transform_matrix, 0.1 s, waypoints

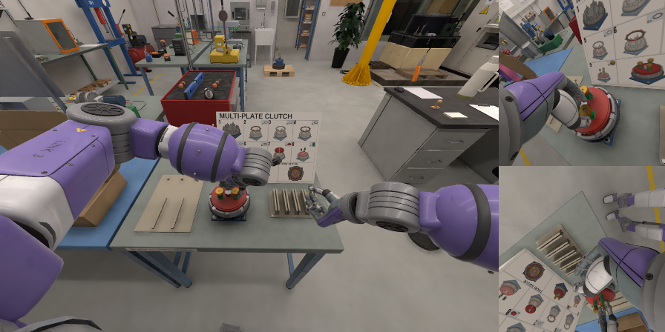R 410 -91 1021, 75 57 -33, -36 -6 -93, 14, tips 14 23 124, 24 50 125, 7 52 125, -10 43 56. L 404 148 986, 0 0 -100, -53 -85 0, 32, tips 15 -24 125, 23 -70 125, 6 -70 125, -10 -41 66. Base. Head 14 45. Camera 83 19 1437, 69 17 -70, 24 -97 0
right matrix: 0.553 -0.360 0.752 0.410 -0.817 -0.057 0.574 -0.091 -0.164 -0.931 -0.326 1.021; gripper: 0.014; thumb: 0.014 0.023 0.124; index: 0.024 0.050 0.125; middle: 0.007 0.052 0.125; ring: -0.010 0.043 0.056
left matrix: 0.846 -0.534 0.005 0.404 -0.534 -0.846 -0.001 0.148 0.005 -0.001 -1.000 0.986; gripper: 0.032; thumb: 0.015 -0.024 0.125; index: 0.023 -0.070 0.125; middle: 0.006 -0.070 0.125; ring: -0.010 -0.041 0.066
base: 0.000 0.000 0.000
head: 0.240 0.779

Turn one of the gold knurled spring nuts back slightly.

right matrix: 0.559 -0.355 0.749 0.410 -0.815 -0.068 0.576 -0.091 -0.153 -0.933 -0.327 1.021; thumb: 0.013 0.023 0.124; index: 0.024 0.050 0.126; ring: -0.010 0.042 0.057
left matrix: 0.846 -0.533 0.003 0.404 -0.533 -0.846 -0.001 0.148 0.004 -0.001 -1.000 0.982; thumb: 0.014 -0.023 0.125; middle: 0.006 -0.071 0.126
head: 0.241 0.769
